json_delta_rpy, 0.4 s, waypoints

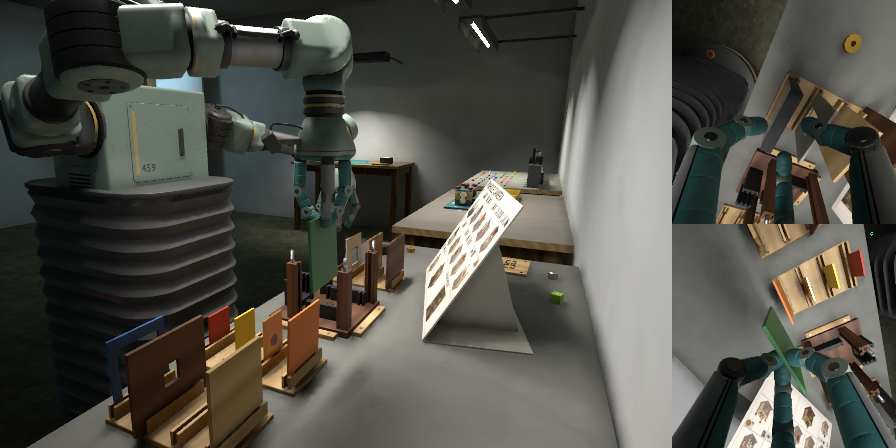R 560 -112 255, 1 0 -100, -57 82 0, 0, tips 0 -7 146, 9 5 147, -6 1 145. L 376 312 143, 0 0 -100, 55 83 0, 41, tips 0 29 147, 25 -14 146, -25 -14 146. Base. Camera 855 -673 387, -43 88 -22, 90 44 1

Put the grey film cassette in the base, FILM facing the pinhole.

{"right": {"position": {"x": -0.2, "y": -0.2, "z": 0.3}, "grip": 0.14, "thumb": {"thumb_x": 0.0, "thumb_y": 19.6, "thumb_z": -12.6}, "index": {"index_x": -27.1, "index_y": -16.1, "index_z": -21.8}, "middle": {"middle_x": 23.9, "middle_y": -11.3, "middle_z": -17.7}}, "left": {"position": {"x": -0.9, "y": 2.2, "z": -30.2}, "rotation": {"roll": -0.2, "pitch": -0.2, "yaw": 3.8}, "index": {"index_x": 0.7, "index_y": 0.0, "index_z": 0.3}, "middle": {"middle_x": -0.7, "middle_y": 0.0, "middle_z": 0.3}}, "base": {"forward": -0.1, "left": 0.0, "turn_left": 0.0}}
